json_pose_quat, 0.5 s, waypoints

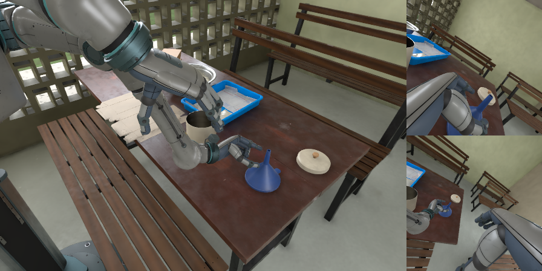R 566 0 383, 0 0 -100, 90 44 0, 93, tips 15 -10 122, 21 103 119, 4 105 123, -13 105 119, -28 101 98. L 721 262 98, 94 -8 -33, -8 -100 0, 37, tips 15 -9 122, 15 -86 123, 7 -36 87, -9 -31 78, -18 -32 71. Camera 670 -323 624, -15 77 -62, 98 20 1
{"right": {"position": [0.566, 0.000, 0.383], "rotation": [0.000, 0.528, 0.849, 0.000], "gripper": 0.093, "thumb": [0.015, -0.010, 0.122], "index": [0.021, 0.103, 0.119], "middle": [0.004, 0.105, 0.123], "ring": [-0.013, 0.105, 0.119], "little": [-0.028, 0.101, 0.098]}, "left": {"position": [0.721, 0.262, 0.098], "rotation": [0.024, 0.814, -0.034, 0.579], "gripper": 0.037, "thumb": [0.015, -0.009, 0.122], "index": [0.015, -0.086, 0.123], "middle": [0.007, -0.036, 0.087], "ring": [-0.009, -0.031, 0.078], "little": [-0.018, -0.032, 0.071]}}

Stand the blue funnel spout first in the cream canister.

{"left": {"position": [0.725, 0.262, 0.095], "rotation": [0.026, 0.812, -0.035, 0.582], "gripper": 0.021, "thumb": [0.015, -0.020, 0.122], "index": [0.015, -0.074, 0.123]}}
